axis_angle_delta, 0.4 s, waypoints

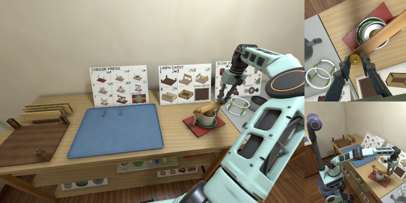R 522 -376 176, 0 -1 -100, 11 99 -1, 30. Base. Head -7 40. Camera 5 125 631, 77 -9 -64, -12 -99 0

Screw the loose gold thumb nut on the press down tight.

position: 0.0 0.0 0.1; rotation: 0.00 -0.01 1.00 1.9; gripper: 4.2
